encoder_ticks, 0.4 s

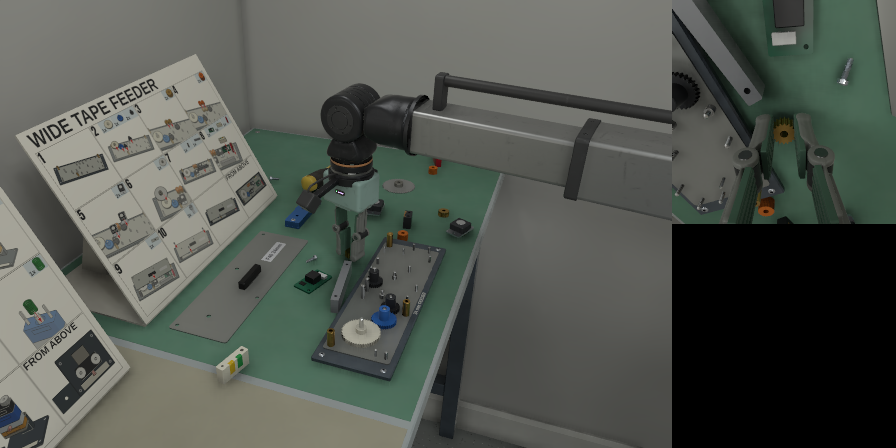R joints 9 90 167 189 0 -90 -79, 856 -132 27, 0 0 -100, 94 -34 0, 16. Torso joints 580. Base. Camera 578 673 561, 30 -81 -50, -94 -35 0
2153,3075,167,189,2046,1021,1147,16,580,0,0,2048

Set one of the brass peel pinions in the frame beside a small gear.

2124,3108,152,174,2046,988,1176,10,580,0,0,2048
